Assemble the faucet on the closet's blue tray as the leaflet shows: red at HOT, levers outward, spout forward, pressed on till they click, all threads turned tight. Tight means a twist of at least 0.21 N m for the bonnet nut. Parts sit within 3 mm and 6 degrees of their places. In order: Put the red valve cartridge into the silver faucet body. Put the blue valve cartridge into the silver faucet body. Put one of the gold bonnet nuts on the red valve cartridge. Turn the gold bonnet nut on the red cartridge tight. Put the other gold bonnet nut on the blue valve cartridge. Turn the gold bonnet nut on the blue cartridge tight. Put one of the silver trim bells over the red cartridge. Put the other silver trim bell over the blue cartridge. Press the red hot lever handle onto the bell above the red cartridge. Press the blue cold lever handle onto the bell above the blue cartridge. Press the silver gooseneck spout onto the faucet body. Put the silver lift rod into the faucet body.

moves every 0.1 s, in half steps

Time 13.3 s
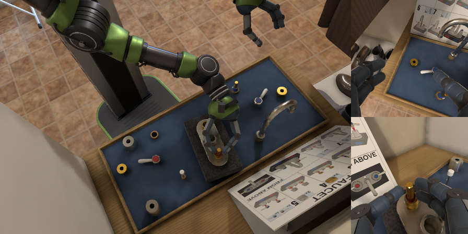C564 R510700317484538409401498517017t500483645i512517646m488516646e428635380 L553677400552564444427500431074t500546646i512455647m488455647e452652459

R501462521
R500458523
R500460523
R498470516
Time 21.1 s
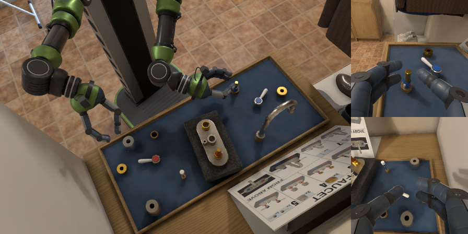C564 R436677323543564436417500444017t500482645i512517646m488517646e403649434 L523706376589534531533500406022t500520646i512480647m488480647e481647451

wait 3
R500498503
hold
L500502503
L508514506
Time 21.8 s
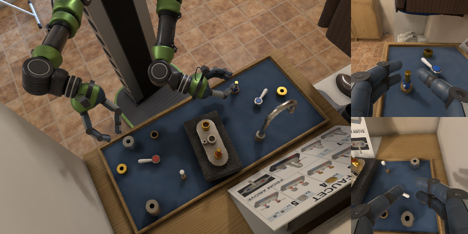C564 R436677323543564436417500444017t500482645i512517646m488517646e403649435 L523706377589534531533500406022t500520646i512480647m488480647e481648452

L517528508
L523538510
L524540509
L519534508500498500500
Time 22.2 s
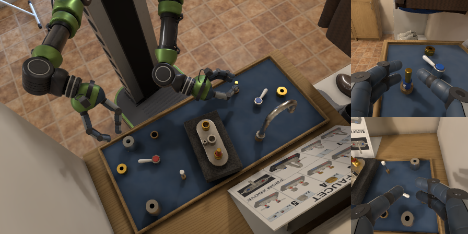C564 R436677323543564436417500444017t500482645i512517646m488517646e403649435 L526712378589534531533500406022t500520646i512480647m488480647e482647449

L515526507
L509518507500500500500
hold
hold
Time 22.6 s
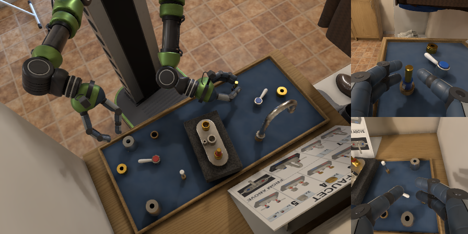C564 R436677323543564436417500444017t500482645i512517646m488517646e403649435 L528715378589534532534500406022t500520646i512480647m488480647e482646447

hold
hold
Lt500495500i500505500m500505500
hold
Lt500495500i500505500m500505500
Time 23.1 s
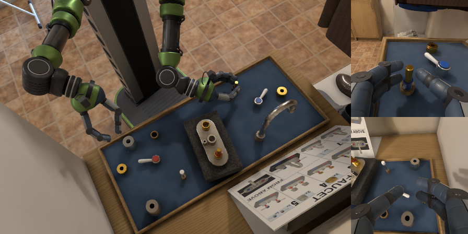C564 R436677323543564436417500444017t500482645i512517646m488517646e403649435 L528715378589534532533500406016t500517646i512483647m488483647e482646447

Lt500496500i500505500m500505500
Lt500496499i500503499m500503499
Lt500498500i500503500m500503500
Lt500497499i500502499m500502499
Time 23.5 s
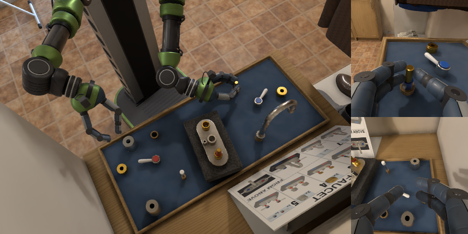C564 R436677323543564436417500444017t500482645i512517646m488517646e403649435 L528715378589534532533500406009t500513645i512487647m488487647e482646447

Lt500494497i500504498m500505498
Lt500493497i500505498m500506498
Li500505498
Lt500494498i500506498m500506498
